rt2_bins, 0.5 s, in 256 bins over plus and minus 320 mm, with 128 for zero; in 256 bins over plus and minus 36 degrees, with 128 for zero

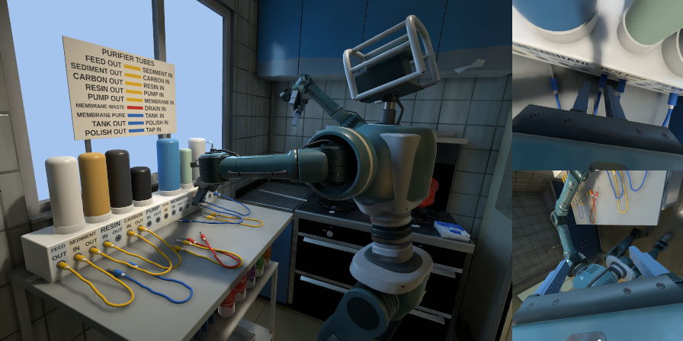R 451 -70 437, -32 65 -69, 35 -60 -72, 110. L 634 285 67, 43 21 -87, 45 -89 0, 26. Base. Camera -293 778 431, 74 -64 -22, -65 -76 4

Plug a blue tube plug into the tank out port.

0 128 128 128 128 128 128 0 109 146 127 131 126 191 195 128 128 128
